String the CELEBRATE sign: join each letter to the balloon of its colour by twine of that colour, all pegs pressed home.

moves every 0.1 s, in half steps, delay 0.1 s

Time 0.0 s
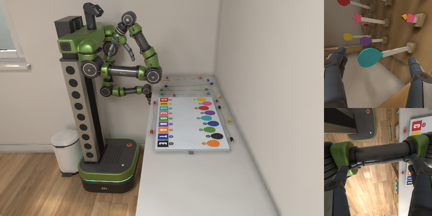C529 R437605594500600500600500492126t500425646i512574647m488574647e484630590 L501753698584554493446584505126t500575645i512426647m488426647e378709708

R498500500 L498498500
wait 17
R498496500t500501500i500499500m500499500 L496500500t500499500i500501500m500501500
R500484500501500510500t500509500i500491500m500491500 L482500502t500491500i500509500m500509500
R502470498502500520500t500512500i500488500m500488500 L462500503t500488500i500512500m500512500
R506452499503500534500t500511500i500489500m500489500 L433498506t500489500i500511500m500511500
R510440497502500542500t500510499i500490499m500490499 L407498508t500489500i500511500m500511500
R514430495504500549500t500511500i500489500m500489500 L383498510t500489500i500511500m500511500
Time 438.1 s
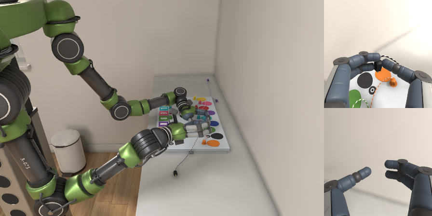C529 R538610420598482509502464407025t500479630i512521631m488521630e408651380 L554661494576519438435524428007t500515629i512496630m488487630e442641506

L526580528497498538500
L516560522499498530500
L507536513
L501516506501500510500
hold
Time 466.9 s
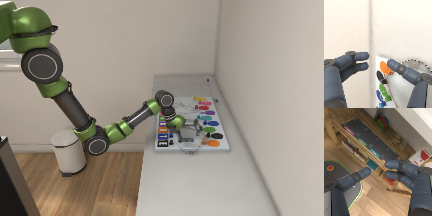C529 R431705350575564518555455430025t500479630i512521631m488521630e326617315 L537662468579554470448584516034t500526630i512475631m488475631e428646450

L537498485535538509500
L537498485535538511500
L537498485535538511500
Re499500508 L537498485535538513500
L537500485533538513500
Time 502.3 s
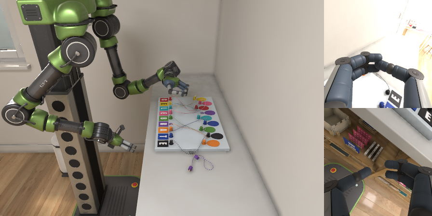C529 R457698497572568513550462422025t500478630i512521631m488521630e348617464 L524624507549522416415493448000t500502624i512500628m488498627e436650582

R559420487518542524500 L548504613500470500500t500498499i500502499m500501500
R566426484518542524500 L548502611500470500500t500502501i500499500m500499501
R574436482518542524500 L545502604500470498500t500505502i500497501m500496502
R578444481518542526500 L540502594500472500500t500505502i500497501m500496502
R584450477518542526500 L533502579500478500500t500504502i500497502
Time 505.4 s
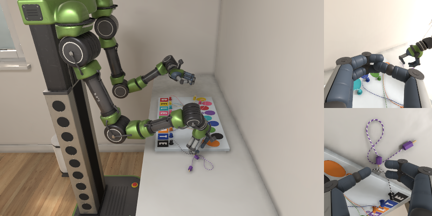C529 R538676464496600503421499438025t500479630i512521631m488521630e447647469 L539625540573522435435493424000t500502622i512501627m488499627e432651586

Lt500508505i500493505m500492505
Li500493504
L498498500m500496502
Lt500493495i500506496m500506496
Lt500482485i500515489m500516489
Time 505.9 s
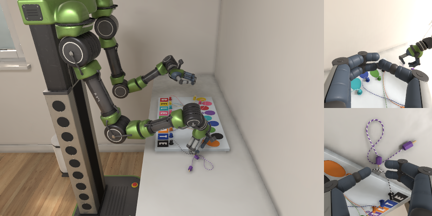C529 R538676464496600503421499438025t500479630i512521631m488521630e447647469 L539625540573522435435493424000t500508626i512495630m488493630e432651586

Lt500477478i500521484m500521484
L498500500t500483485i500516488m500515489
Lt500488490i500511493m500510494
Lt500492494i500507496m500506497
R496510502500494500500 Lt500495496i500504498m500503499
R494532503500480500500 Lt500498499i500502500m500500501
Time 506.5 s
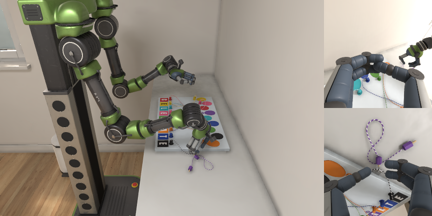C529 R538676464496600503422499438025t500479630i512521631m488521630e447647469 L540625540573522435435493424000t500501621i512501626m488500625e432651586

R492554505500472500500 Lt500501501i500499502m500498503
R494564503 Lt500505503i500496503m500495504
R496560502 Lt500508504i500493504m500493504
R498548500 Lt500508504i500493504m500492504
R498532500 Li500494504m500494503
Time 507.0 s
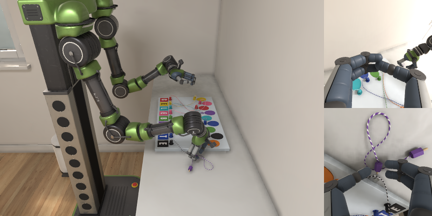C529 R537687464495600503430499429025t500479630i512521631m488521630e445648469 L540625540573522435435493424000t500507625i512496630m488494630e432651586

R498522502 Lt500499500i500501500m500501500
R498512502 Lt500486490i500511492m500512492
Lt500477481i500519485m500520486
R498502500 Lt500503504i500497502m500499502
Lt500506507
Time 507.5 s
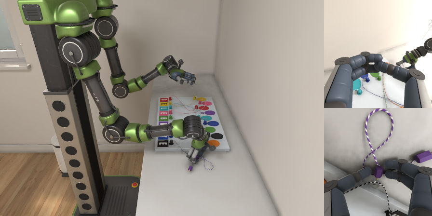C529 R537690464495600503430499429025t500479629i512521631m488521630e445648469 L539625540573522435435493424000t500502622i512500626m488499626e432651586

Lt500508505i500496504m500496504
L498498500i500498501
Lt500499498i500503498m500503498
Rt500504500i500495500m500495500 Lt500487490i500512492m500511492
Lt500478480i500519485m500518485
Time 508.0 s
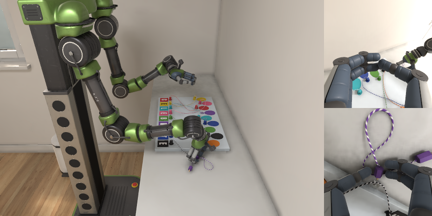C529 R538690464496600503430499429024t500479629i512520631m488520630e445648469 L540625540573522435435493424000t500506625i512498629m488498629e432651586

Rt500504500i500495500m500495500 Lt500480481i500518486m500517486
Rt500504501i500495500m500495500 Lt500487489i500512492m500512492
Rt500504501i500495500m500495500 Lt500492494i500508496m500507496
Rt500504501i500495500m500495500 Lt500495497i500504499m500504499
Rt500500501i500495500m500499500 Lt500498499i500502500m500502500
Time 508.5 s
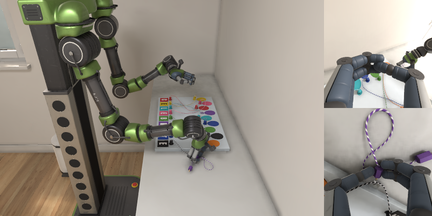C529 R538690464496600503430499429010t500485629i512512631m488513631e445648469 L540625540573522435435493424000t500501622i512502626m488502626e432651586

Rt500499500i500495500m500501500 Lt500501501i500499502m500499502
Ri500495500 Lt500504502i500496503m500496503
Ri500494500 Lt500507504i500493504m500494504
Lt500508504i500493504m500494504
Ri500494499 Lm500494503
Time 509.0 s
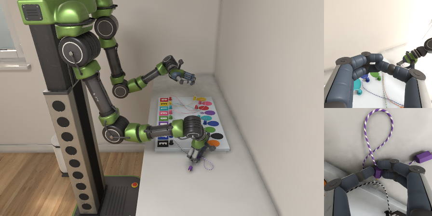C529 R537690464495600503430499429009t500485629i512506631m488514631e445648469 L539625540573522435435493424000t500506625i512498630m488497630e432651586

Ri500494499
Rt500501500i500499499m500499499 Lt500492495i500506496m500506496
Rt500503498i500498498m500497498 Lt500481485i500515489m500516489
Rt500505498i500498498m500496498 Lt500476478i500520483m500521483
R498496500i500497498 Lt500483485i500516488m500516488
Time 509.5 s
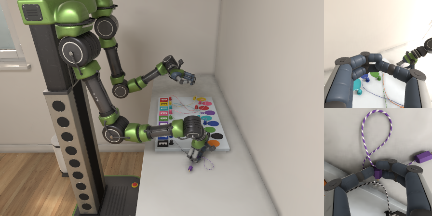C529 R537690464495600503430499429007t500485629i512504630m488514630e445648469 L540625540573522435435493424000t500502622i512501626m488501626e432651586

R498488500 Lt500488490i500511493m500510493
R498474502498498498500t500503499 Lt500492494i500507497m500507497
R498460504493498493500t500502499i500498499m500498499 Lt500495496i500504498m500504498
R493440509487496489500 Lt500498498i500502500m500501500
R489420515481494484500 Lt500501501i500499502m500498502
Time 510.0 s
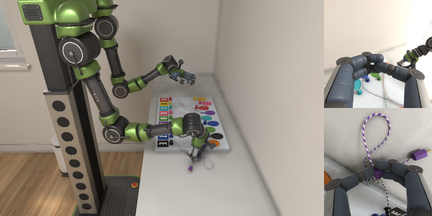C529 R537685464498600500431498428007t500485629i512504630m488513630e444648470 L540625540573522435435493424000t500502622i512501626m488502626e432651586

R480398522476492480500 Lt500505502i500496503m500496503
R473380532472490475500 Lt500508504i500493504m500493504
R468370543468488473500 Lt500508504i500493504m500493504
R461370553466488471500
R458372563467488469500t500503498m500497499 Lt500499500i500501500m500501500
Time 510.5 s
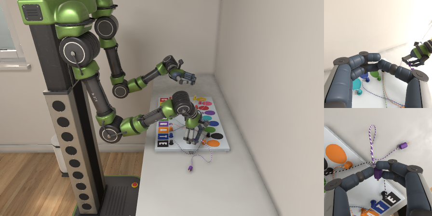C529 R533663470514597482435495424007t500485629i512504630m488513630e438650473 L539625540573522435435493424000t500510626i512495631m488495631e432651586

R454378570469488467500t500504498i500497498 Lt500486490i500511492m500511492
R451386580469486467500 Lt500477480i500519485m500519485
R450400588471484465500 Lt500479481i500518485m500518485
R449418598471482465500 Lt500486488i500513491m500513491
R449442604473480464500 Lt500490493i500509496m500509496
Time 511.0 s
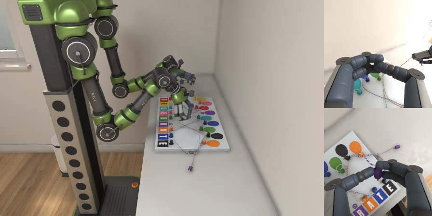C529 R525641486538585465441493419006t500485629i512504630m488513630e431651477 L540625540573522435435493424000t500501621i512501625m488501625e432651586

R450472610475478464500 Lt500494496i500506498m500506498
R450502610477476462500 Lt500496497i500503499m500503499
R454530608481472462500 Lt500499499i500500501m500500501
R457556605483468462500 Lt500503501i500497502m500497502
R461576599485466465500 Lt500506503i500494504m500494504
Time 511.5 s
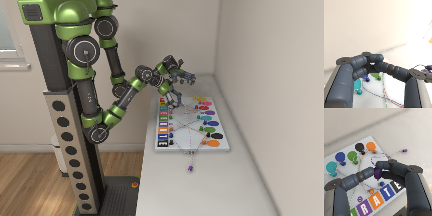C529 R517641507563567461453493412006t500485629i512504630m488513630e415651471 L539625540573522435435493424000t500503622i512501627m488501627e432651586

R466592593487464465500 Lt500508504i500493504m500493504
R472604588489464465500
R479614580491462467500 Li500496502m500496502
R484616573491462469500 Lt500492495i500506496m500506496
R487610561492464471500 Lt500481486i500516489m500515489
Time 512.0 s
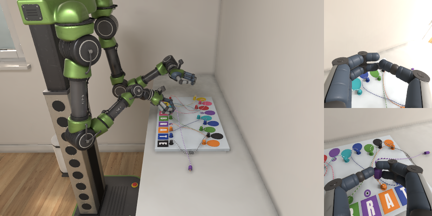C529 R513660524584547474474493404006t500485629i512504630m488513630e405649458 L540625540573522435435493424000t500509625i512495630m488495630e432651586

R490596549494468475500 Lt500476479i500521484m500521484
R491580537496474480500 Lt500483485i500516488m500516488
R494558526497480486500 Lt500488490i500511493m500511493
Lt500492493i500507496m500507496
R495516506 Lt500495496i500504498m500504498
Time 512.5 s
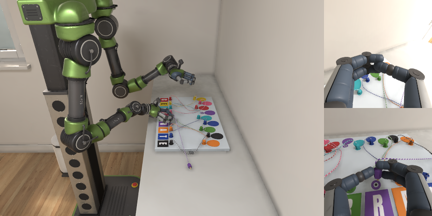C529 R512675532593534487489493401006t500485629i512504630m488513630e404648454 L540625540573522435435493424000t500501621i512501626m488501626e432651586

Lt500498498i500502500m500502500
Lt500501501i500499502m500499502
Lt500505503i500496504m500496504
Lt500508504i500493504m500493504
Li500493504m500493504
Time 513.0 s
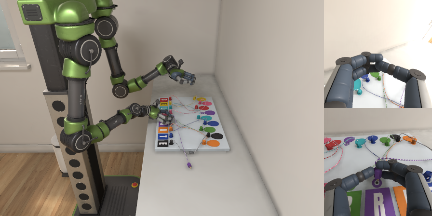C529 R511675532593534488490493401006t500485629i512504630m488513630e404648454 L540625540573522435435493424000t500505623i512499629m488499629e432651586

Lt500506503
Lt500499500i500501500m500501500
Lt500486491i500511492m500511492
Lt500478481i500519485m500519485
Lt500479481i500518485m500518485
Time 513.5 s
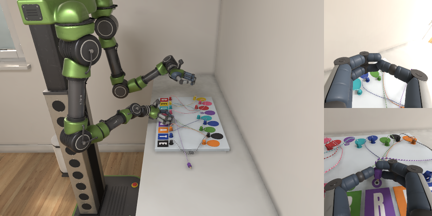C529 R511675532593534488490493401006t500485629i512504630m488513630e404648454 L540625540573522435435493424000t500503622i512500627m488500627e432651586

Lt500485488i500513491m500513491
Lt500490492i500509495m500509495
Lt500493495i500506497m500506497
R498504504 Lt500496497i500503499m500503499
R497512506 Lt500500499i500500501m500500501
R499518506 Lt500503502i500497503m500497503
R500518502500502502500 Lt500506503i500495504m500495504
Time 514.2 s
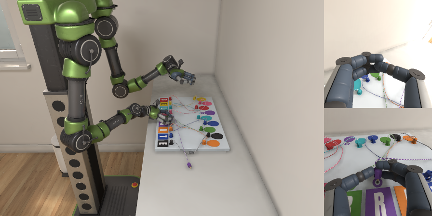C529 R511677533593534488490493401006t500485629i512504630m488513630e404648455 L540625540573522435435493424000t500503622i512500627m488500627e432651586

R502516500 Lt500508505i500493505m500493505
R504514500 Lt500507504
R502512500 Li500496502m500496502
Lt500493495i500505496m500505496
Lt500482486i500515489m500515489
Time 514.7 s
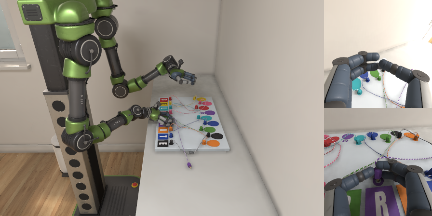C529 R512680533593535487489492401006t500485629i512504630m488513630e405648456 L540625540573522435435493424000t500509626i512495631m488495631e432651586

Rt500503499i500498499 Lt500476478i500521483m500521483
Lt500482484i500516487m500516487
Lt500487490i500511493m500511493
Lt500492493i500507496m500507496
Lt500495496i500505498m500505498
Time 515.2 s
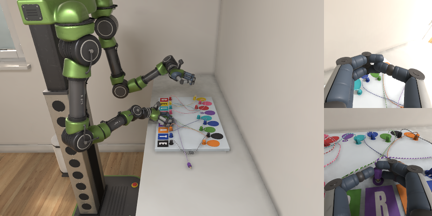C529 R512680533593535487489492401007t500485629i512505630m488513630e405648456 L540625540573522435435493424000t500502621i512501626m488501626e432651586

Lt500498498i500502500m500502500
R500500500 Lt500501501i500499502m500499502
Lt500504502i500496503m500496503
Lt500507504i500493504m500493504
Lt500508504i500493504m500493504
hold
Lt500500501i500500501m500500501
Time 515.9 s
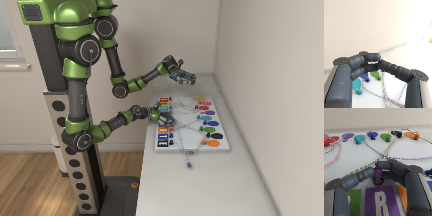C529 R512680533593535487489492401007t500485629i512505631m488513630e405648456 L540625540573522435435493424000t500509625i512495630m488495630e432651586

Lt500487491i500511493m500510493
R496498502t500504498i500497498 Lt500478482i500519486m500519486
R492500501 Lt500479480i500519484m500519484
R488500501 Lt500484487i500514490m500514490
R486502501 Lt500489492i500509495m500509495
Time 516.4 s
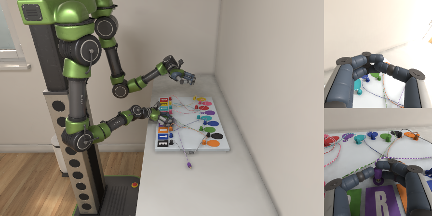C529 R512680533593535487489492401006t500485629i512504630m488513630e405648456 L540625540573522435435493424000t500501621i512502625m488502625e432651586

R486504501 Lt500493495i500506497m500506497
R488506501 Lt500496497i500504499m500503499
R490508501 Lt500499499i500501500m500501500
R492508501 Lt500502501i500498502m500498502
R494510499 Lt500506504i500495504m500495504
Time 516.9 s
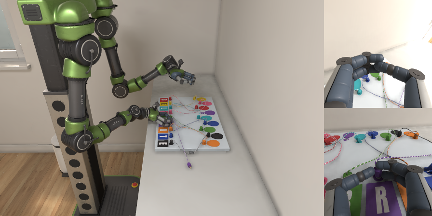C529 R510680533593535487489493401006t500486629i512504630m488513630e405648454 L539625540573522435435493424000t500503622i512501627m488501627e432651586

R496510500 Lt500508505i500493505m500493505
Lt500507504
Li500495502
R496508498 Lt500493495i500505496m500505496
Lt500482486i500515489m500515489
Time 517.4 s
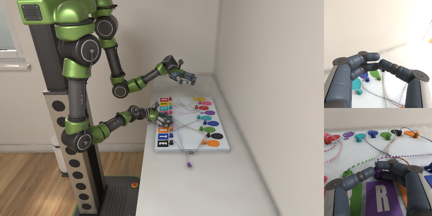C529 R510681533593534488489493401005t500486629i512504630m488513630e405648454 L539625540573522435435493424000t500509626i512495631m488495631e432651586

Lt500476478i500521483m500521483
R496508498500500500500 Lt500482484i500516487m500516487
Lt500487489i500511492m500511492
Lt500492493i500507496m500507496
Lt500495496i500505498m500505498
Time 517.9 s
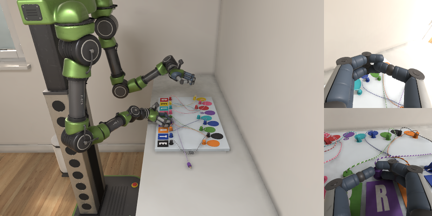C529 R510681533593534488490493401005t500486629i512504630m488513630e405648454 L539625540573522435435493424000t500502621i512501626m488502626e432651586

R498506500i500498499 Lt500498498i500502500m500502500
R498502500t500499499i500504500m500501499 Lt500501501i500499502m500499502
R500498502t500494500i500512501m500505500 Lt500504502i500496503m500496503
R498494502t500492501i500516501m500507500 Lt500507504i500493504m500493504
R500482502500500504500i500515501m500507501 Lt500508504i500493504m500493504
R501460506501500512500m500504501
R505450514502500520500i500503500 Lt500501501i500500501m500499501
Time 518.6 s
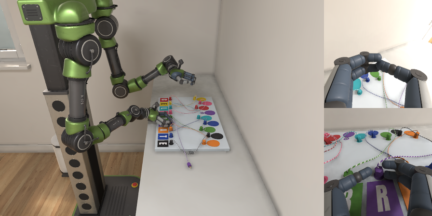C529 R510680534593535488489493401022t500480629i512518630m488519630e405648454 L540625540573522435435493424000t500507625i512496630m488496630e432651586

R510456527504500528500 Lt500487491i500510493m500510493
R511474533504498528500 Lt500478482i500519486m500519486
R510496527 Lt500478480i500519484m500519484
R505514514 Lt500485487i500514490m500514490
R502528502 Lt500489492i500509495m500509495
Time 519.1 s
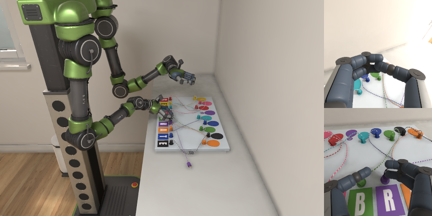C529 R512674538586549488491493401025t500478629i512521630m488521631e408649459 L540625540573522435435493424000t500502621i512501626m488501626e432651586

R500532496 Lt500493495i500506497m500506497
R503528494 Lt500496497i500503499m500503499
R501526490 Lt500499499i500501500m500501500
R499522488 Lt500502501i500498502m500498502
R495518490m500502503 Lt500506504i500495504m500495504
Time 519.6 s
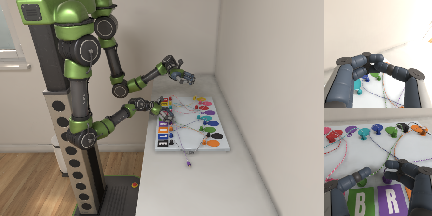C529 R512677538586550489491493401024t500478629i512521630m488519628e408649460 L539625540573522435435493424000t500502622i512501627m488501627e432651586

R490516495m500503504 Lt500508505i500493505m500493505
R490516499m500504504 Lt500507504
R494516503m500505505
R498518502m500505504 Lt500494495i500505496m500505496
R498518496m500504504 Lt500482486i500515489m500515489
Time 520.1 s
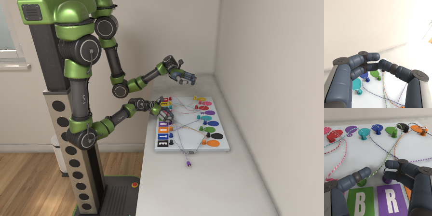C529 R512677538586550489492493401025t500478629i512521630m488520630e408649460 L539625540573522435435493424000t500510627i512494631m488494631e432651586

R499518492 Lt500476478i500521483m500521483
Rm500503504 Lt500482485i500516488m500516488
Lt500487490i500511493m500511493
Lt500492493i500507496m500507496
Rm500505505 Lt500495496i500505498m500505498
Lt500498498i500502500m500502500
Lt500501500i500499501m500499501
R498514496 L500502496502502496500t500502501i500497502m500497502
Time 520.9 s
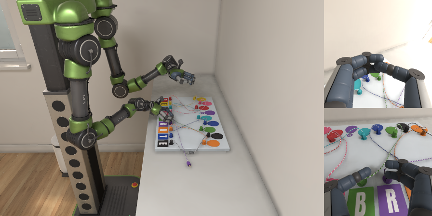C529 R512677538586550489492493401025t500478629i512521630m488520630e408649460 L539625540573522435435493424000t500503622i512501627m488501627e432651586

R500504500m500506505 L499506490505506490500t500509503i500490504m500490504
R496494502500500500500 L498510482508510481500t500518505i500480505m500480505
R488488503m500506505 L496516472513516471500t500522505i500476505m500476505
R478480502 L493520465515522463500t500515503i500483502m500483502
R464466503 L491522461516526459500t500507502i500492500m500492500
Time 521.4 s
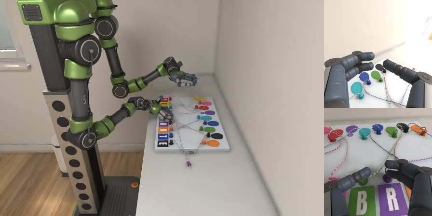C529 R511676539586550489492492401027t500478629i512521630m488524634e408650460 L539627537571516431429506429027t500523627i512479632m488479632e433651585

R451460492502496502500m500501500 L490522459516526457500t500501501
R439460466501490510500m500497497 L490522459516526457500t500499501i500500499m500500499
R427474437498484518500m500496496 L492522457516526455500i500501500m500501500
R415490414496480522500 L494524459518526457500t500499501i500501500m500501500
R406506403494478522500m500498498 L494522457518526457500t500499501i500501500m500501500
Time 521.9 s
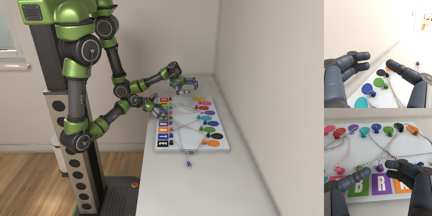C529 R499670532582556494499491400026t500478629i512521630m488522632e401646449 L538631529560504420424535444029t500523629i512478631m488478631e436651585

R400520399490480521500 L492522457518526457500
R398530401486482521500 L492524459516528457500t500499500m500501499
R398538403484486519500 L494522459516528457500t500499500i500501499m500502499
R400544403482488519500 L494524459516528457500
R400546403480490518500 L494522459516528457500m500501500
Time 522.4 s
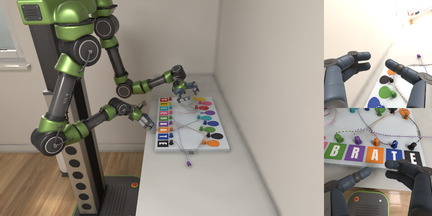C529 R480676513574567499513484402026t500478629i512521630m488521631e381632433 L536636520545498411430561463026t500522629i512479631m488479631e441650584

R404550403478490518500 L494522457516528457500i500501500
R408558404476492518500 L494522459516528457500
R418568404474496518500 L494522459518528459500
R428580403471500515500 L494522459518530459500
R440588404467502515500 L494520459518530459500
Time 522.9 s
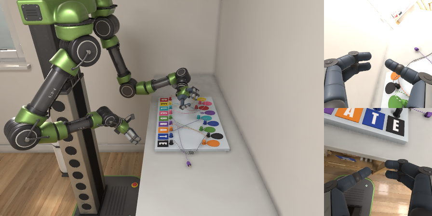C529 R463688493566574491520471406026t500478629i512521630m488521631e366619428 L535640512527498404446582483025t500522629i512479631m488480631e447648581

R450594403463504513500 L496522459518530459500
R456594406461504511500e438496589 L496520459518530459500
R462588412463506509500e448502592 L494520459517530461500
R465576423467506507500e458506591 L494520459517532461500
R469560437471506508500e472506570 L493520461517532461500
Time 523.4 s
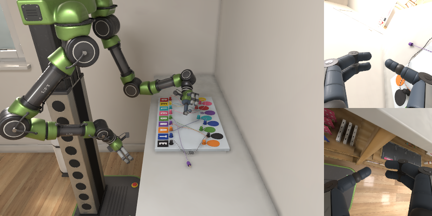C529 R455704476561574473520452415026t500478629i512521630m488521631e356617439 L534644504509504400466594501025t500522629i512480631m488480631e453646579

R476544454479504506500 L495520461519532462500
R484526473 L496518459519532464500
R491512487494502501500e497502510 L496518459519532464500
L494518459519534464500
L493518461519534464500
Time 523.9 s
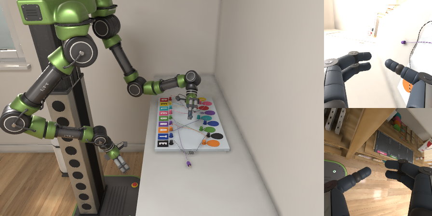C529 R451711469558572463520443420026t500478629i512521630m488521631e352617449 L533648496489517402493598517025t500522629i512480631m488480631e460643574

R498500500 L493516461521534464500
L493516461521534464500
L495516461521534464500
L493516461521534466500
L493516461521534466500
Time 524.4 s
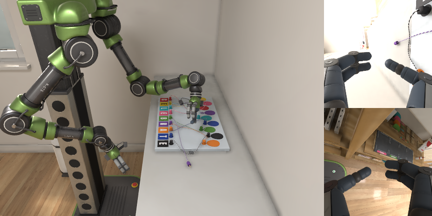C529 R451711468558572463519443420026t500478629i512521630m488521631e353617448 L531653487472536411525592530025t500522629i512480631m488480631e467639566

L493516461521534466500
L491518461521534466500
L491518461521534466500
L491518461521534466500
L493518461521534466500
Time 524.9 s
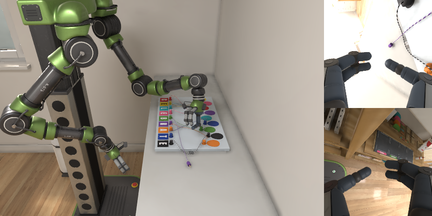C529 R451712468558572463519443420026t500478629i512521630m488521631e353617448 L530657481464554424549581533025t500522629i512480631m488480631e469636560

L493518461521534466500
L491518461521534466500
L491518461521536466500
L491520461521536466500
L491520463521536466500
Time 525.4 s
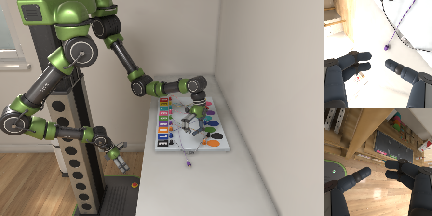C529 R451712468558572463519443420026t500478629i512521630m488521631e353617448 L529661472462574444575560528025t500522629i512480631m488480631e470631550

L491522463523534466500
L491522465523534466500
L491522463521534466500
L489524465521534466500
L489524465521534466500
